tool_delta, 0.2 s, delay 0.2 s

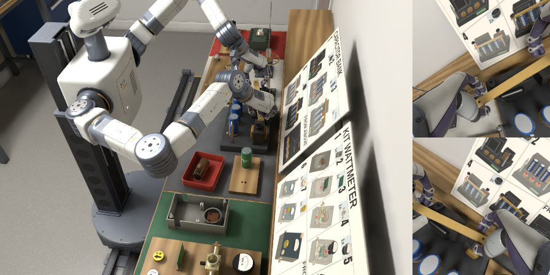R 134 843 980, 0 97 25, 100 0 -2, 34, tips 15 22 124, 23 72 125, 6 70 125, -10 40 66, -21 39 59. L 136 844 1159, -1 100 -5, -100 -1 2, 34, tips 15 -21 124, 23 -70 126, 6 -71 125, -10 -40 66, -21 -39 60. Base. Camera 986, -5 69 72, 100 7 0

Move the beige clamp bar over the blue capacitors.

R499500505500500500488t500506500i500495500m500492500r500500499l500500500 L500500504500500500486t500494500i500510500m500508500r500500499l500500500 B500500500
